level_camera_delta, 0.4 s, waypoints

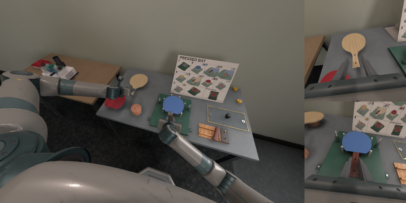R 128 685 381, 21 68 71, 96 0 -29, 27. L -174 634 617, 22 65 73, 96 -1 -28, 49. Base. Camera 1565, 0 79 61, 100 0 0

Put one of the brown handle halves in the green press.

R500504500500500500473 L500500500 B500500500
